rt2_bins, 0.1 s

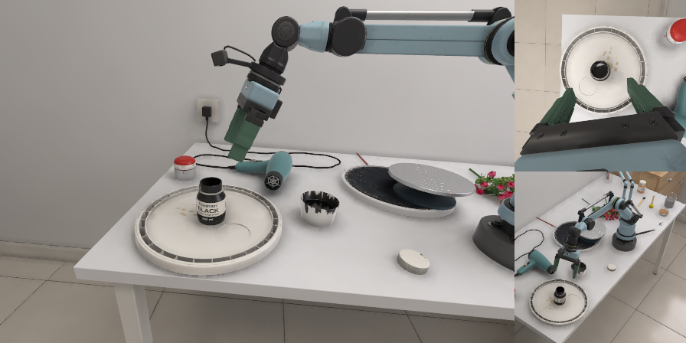R 447 408 932, 21 33 -92, 86 -52 1, 94. Camera 64 701 1085, 67 -63 -40, -66 -75 6

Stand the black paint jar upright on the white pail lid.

1 128 128 128 128 128 128 1
